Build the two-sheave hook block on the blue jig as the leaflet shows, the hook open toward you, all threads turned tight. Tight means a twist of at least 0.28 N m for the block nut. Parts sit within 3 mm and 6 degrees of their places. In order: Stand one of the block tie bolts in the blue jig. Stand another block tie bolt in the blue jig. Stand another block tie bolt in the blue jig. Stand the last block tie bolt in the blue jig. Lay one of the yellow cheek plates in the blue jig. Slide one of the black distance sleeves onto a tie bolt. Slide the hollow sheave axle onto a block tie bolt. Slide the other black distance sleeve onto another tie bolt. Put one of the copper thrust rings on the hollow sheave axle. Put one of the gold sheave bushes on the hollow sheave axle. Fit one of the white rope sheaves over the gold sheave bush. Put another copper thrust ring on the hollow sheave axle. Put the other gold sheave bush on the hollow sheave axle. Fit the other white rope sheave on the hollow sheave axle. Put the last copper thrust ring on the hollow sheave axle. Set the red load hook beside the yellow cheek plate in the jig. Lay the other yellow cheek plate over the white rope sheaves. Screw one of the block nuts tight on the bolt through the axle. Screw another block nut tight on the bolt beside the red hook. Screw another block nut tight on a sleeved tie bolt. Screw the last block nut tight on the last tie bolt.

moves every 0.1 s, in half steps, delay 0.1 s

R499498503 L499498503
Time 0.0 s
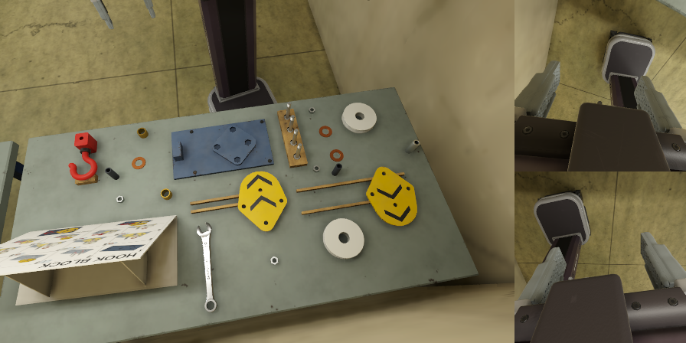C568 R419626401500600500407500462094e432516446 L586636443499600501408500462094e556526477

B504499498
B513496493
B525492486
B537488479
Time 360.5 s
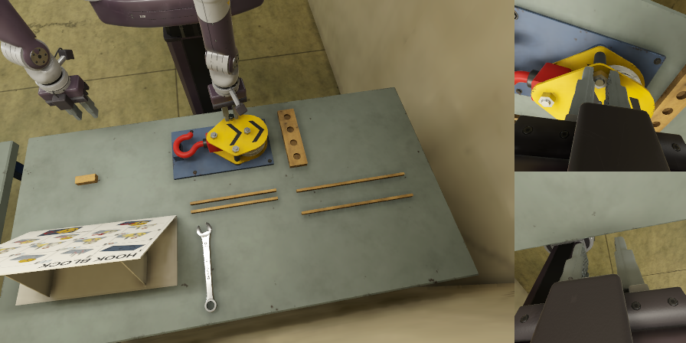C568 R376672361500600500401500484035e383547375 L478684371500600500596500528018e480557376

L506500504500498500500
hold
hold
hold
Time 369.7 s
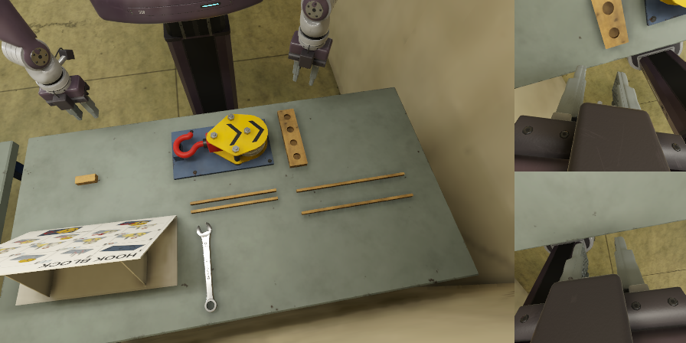C568 R376672361500600500401500484035e382547375 L534658386500600500401500517035e528531393

L547486519500446500500
L534490514499462498500
L521494510501474497500
L510496506
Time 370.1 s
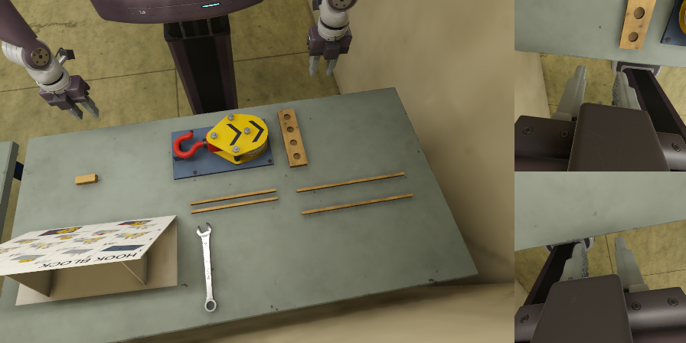C568 R376672361500600500401500484035e382547375 L542655388500600500401500488035e534529395

hold
L499500503500500500500
hold
L499498503
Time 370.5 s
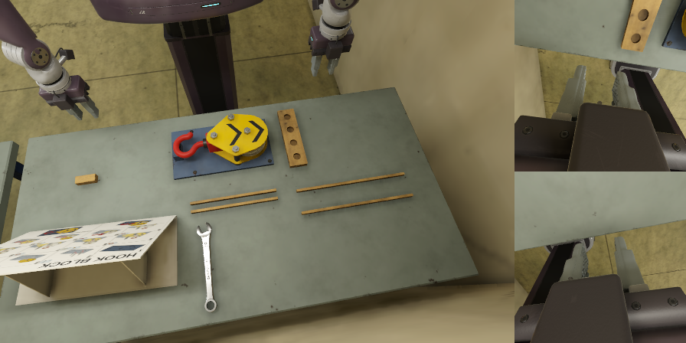C568 R376672361500600500401500484035e382547375 L542655389500600500401500484035e536529395

hold
hold
hold
L498498501
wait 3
R518500504
R538500505500502500500
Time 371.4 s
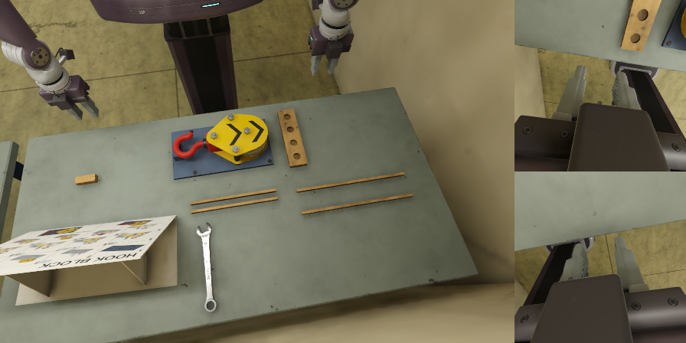C568 R376672361500600500401500484035e383547375 L542655389501600500401501484035e535529395

R564500508500504500500e549500504
R586502510498504501500e568504515
R600502512500506500500e576504518
R605502512499506498500e579504509
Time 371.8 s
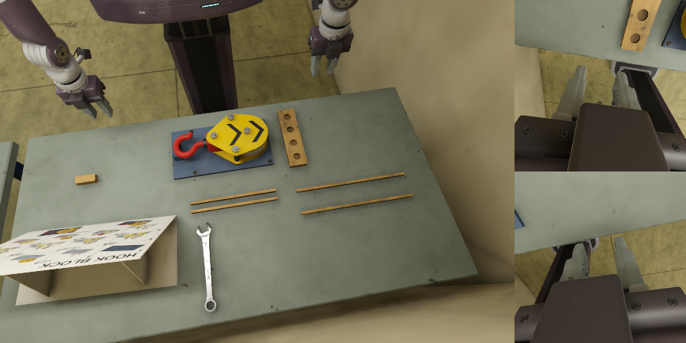C568 R391673363499600500401499487035e396547377 L542655389501600500401501484035e535529395

R607504513499506498500e580504502
R606504511499506498500e581504506
R606504511500506500500e581506515
R606502511500506500500e578508521
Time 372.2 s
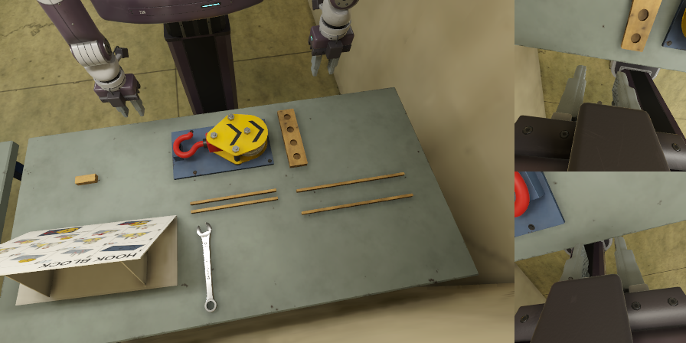C568 R414674365499600500400500492035e414548377 L542655389501600500401501484035e535529395

R608502510499506498500
R610502514500506496500
R607504513501506497500
R606504511501508497500
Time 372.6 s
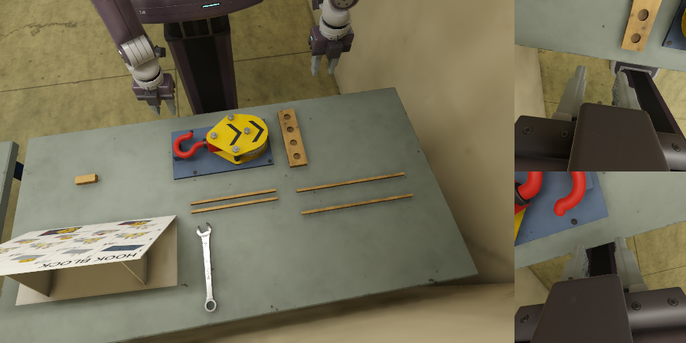C568 R437675367499600500400499496035e430550381 L542655389501600500401501484035e535529395

R609502512501508497500
R609502512501506497500
R602502511500506496500
R595502510500506496500
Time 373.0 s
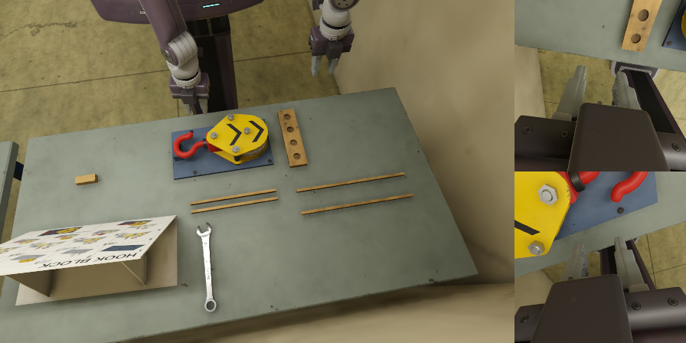C568 R457676369498600500400498501035e440553385 L542655389501600500401501484035e535529395

R581502509
R564502508501502497500
R545500504499502498500
R527498504499502498500
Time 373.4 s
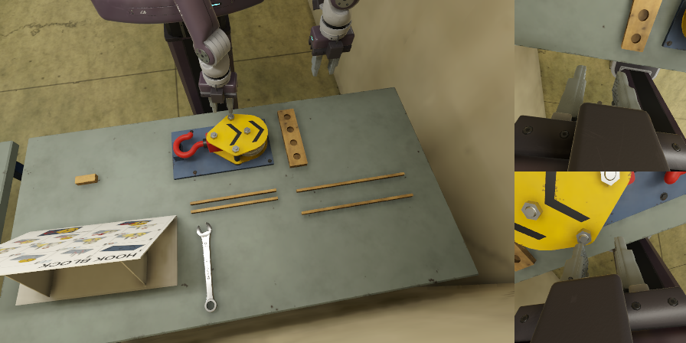C568 R475676371499600500400499504035e449557388 L542655389500600500401501484035e535528395

R513498503
hold
hold
hold
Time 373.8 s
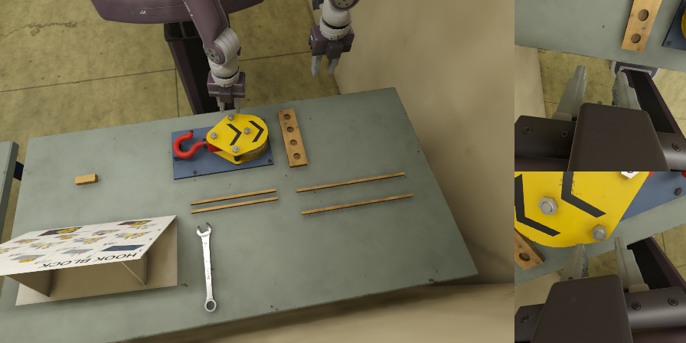C568 R479676371500600500400500505035e451558388 L542655389500600500401500484035e535528395

R497504499500504500500
R498510496500508500500
R498514492500510500500
R497518490500512500500
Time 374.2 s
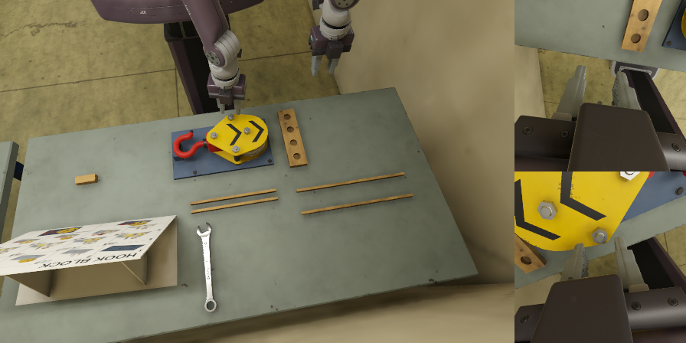C568 R479678370500600500400500509035e451559387 L542655389500600500401500484035e535528395

R496522493
R497524499
R498520501
R496514502
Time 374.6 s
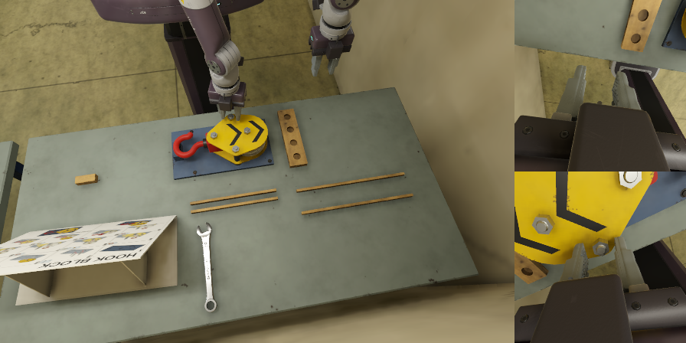C568 R479683369500600500401499513035e452564386 L542655389500600500401500484035e535528395

R496506502
hold
hold
hold
R498498501500500500465
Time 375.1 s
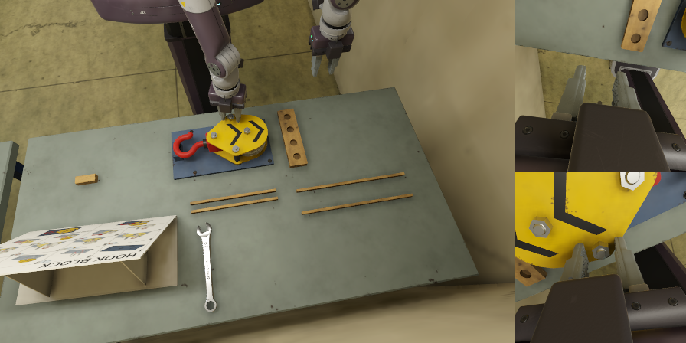C568 R478684369500600500401500513035e453565386 L542655389500600500401500484035e535528395

hold
hold
hold
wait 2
R499500503499512498500
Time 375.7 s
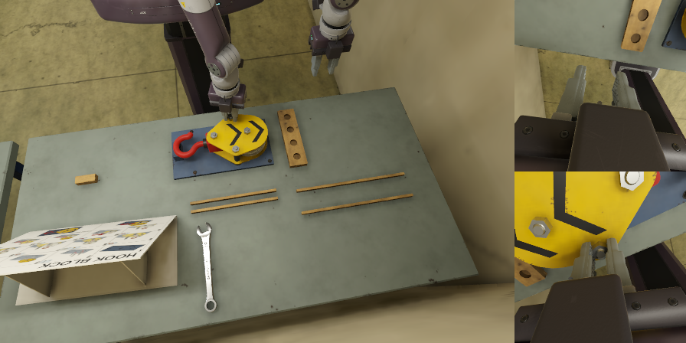C568 R478684369499600500401499513018e453565386 L542655389500600500401500484035e535528395

R499500503499522498500
R498498501500520500500
hold
R498498501500508500500
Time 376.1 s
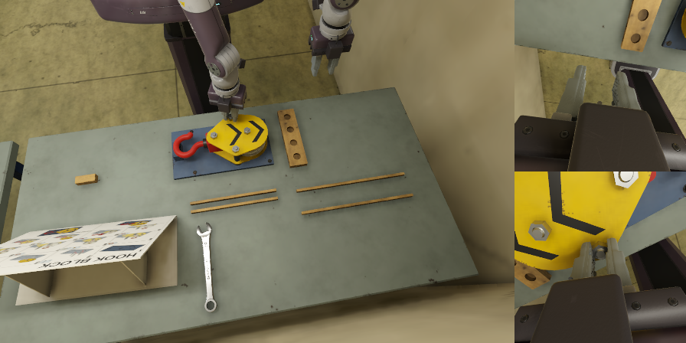C568 R478684369500600500402500520018e453565386 L542655389500600500401500484035e535529395

hold
R498498501500506500517
hold
hold
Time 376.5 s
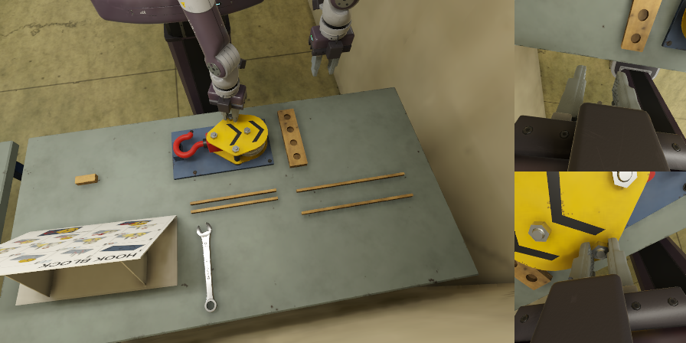C568 R479684369500600500402500521035e453565386 L542655389500600500401500484035e535528395

hold
hold
hold
hold
R492484502
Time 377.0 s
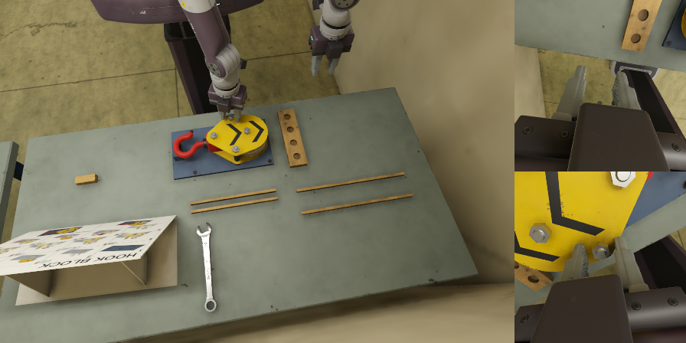C568 R478684369500600500403500523035e453565386 L542655389500600500401500484035e535528395

R482468500
R462464499500496500500
R438468498500492500500
R421472495500492500500
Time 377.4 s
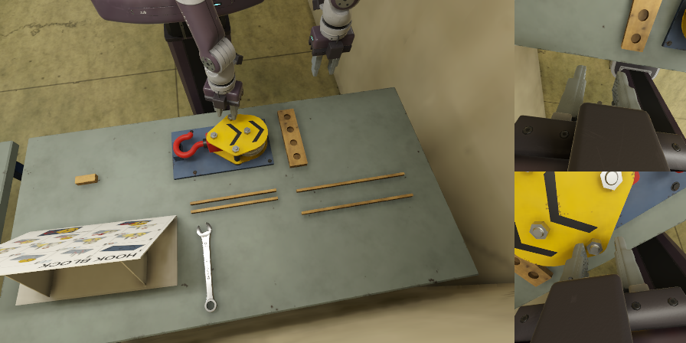C568 R475679368500600500402500522035e449559386 L542655389500600500401500484035e535528395

R414476494500490500500
R402478493500488500500
R398480493501488502500
R394478493501488502500e435472490
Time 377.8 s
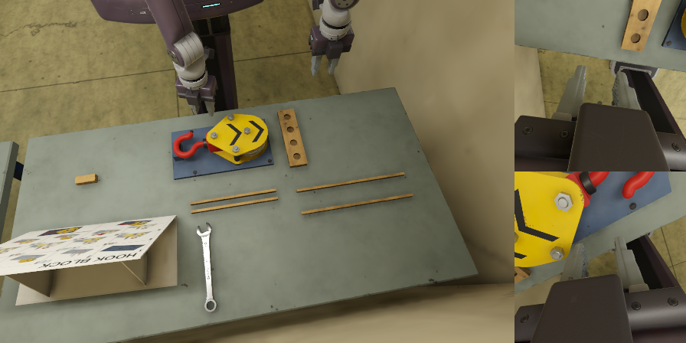C568 R457674367501600500401501514035e439551384 L542655389500600500401500484035e535529395

R394478493499488503500e429472493
R392478494499488503500e432474494
R394478493499488503500e431474492
R394478493501488502500e430476495
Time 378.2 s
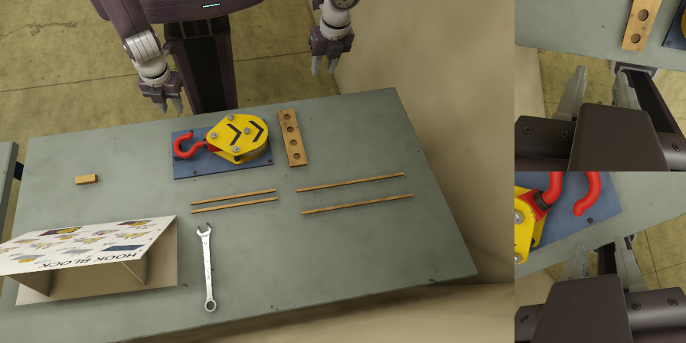C568 R435669365501600500400501506035e424545382 L542655389500600500401500484035e536529395

R395478492501488502500
R393478492499488503500
R393478492499488503500
R393476492501488502500
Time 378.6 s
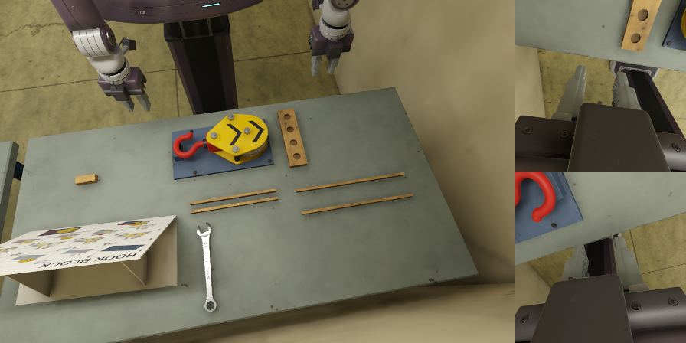C568 R410664363501600500400501496035e405539381 L542655389500600500401500484035e536529395

R393476492501488502500e434486516
R398478493499488503500e440486510
R407482493500488504500e447486498
R421484495500492504500
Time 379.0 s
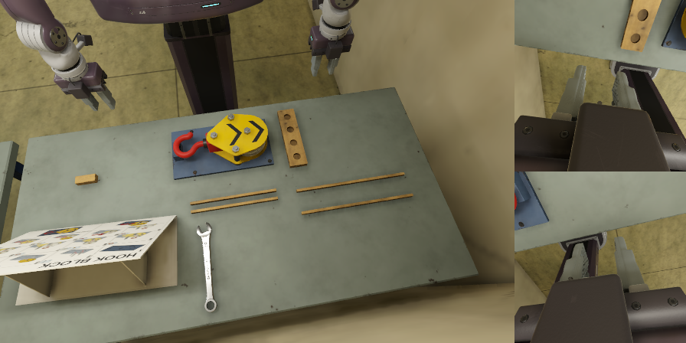C568 R389660361502600500401502487035e392536382 L542655389500600500401500484035e536529395

R435488495500494504500
R453490497501494502500
R470492499
R484496499
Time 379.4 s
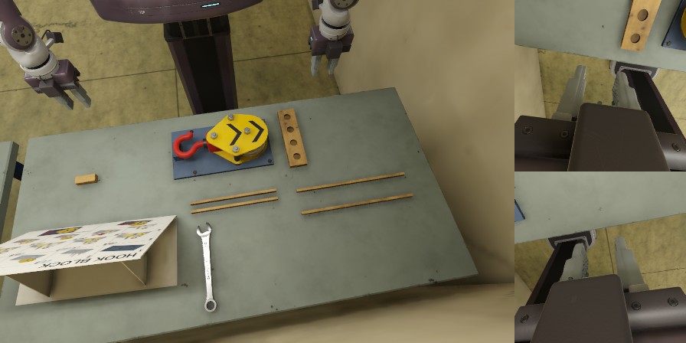C568 R377657360501600500402501483035e386535383 L542655389500600500401500484035e535529395

hold
hold
hold
hold
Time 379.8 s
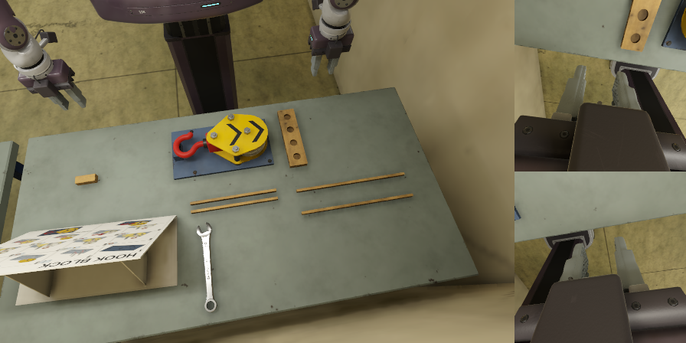C568 R376657359501600500402501482035e386535383 L542655389500600500401501484035e535529395

hold
hold
R499498503
hold
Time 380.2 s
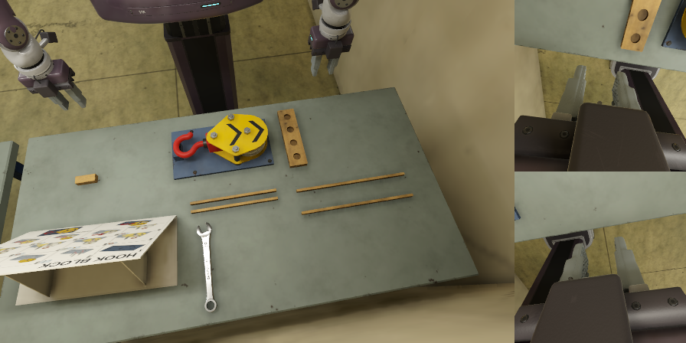C568 R376657359500600500402500482035e386535383 L542655389500600500401501484035e535529395

hold
hold
hold
hold
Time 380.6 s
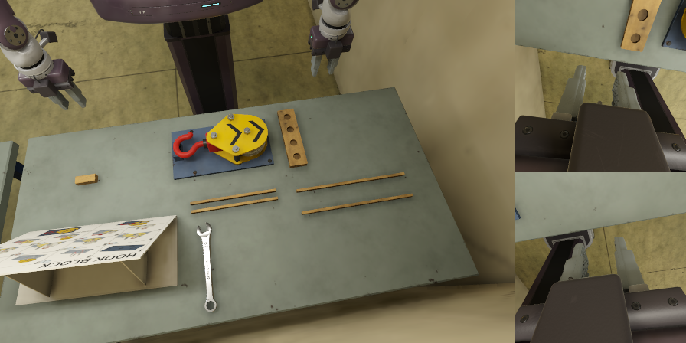C568 R376657360500600500402500482035e386535383 L542655389500600500401501484035e535529395

done
